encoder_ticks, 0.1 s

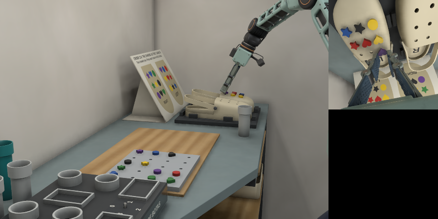R joints 58 36 4 78 25 53 -68, 481 -474 123, 46 0 -89, 1 100 0, 21. Torso joints 234. Base. Camera 258 1241 401, 27 -94 -21, -96 -28 0
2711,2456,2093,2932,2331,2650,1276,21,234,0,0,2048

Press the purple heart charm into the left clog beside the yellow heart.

2710,2460,2094,2934,2331,2644,1275,9,234,0,0,2048
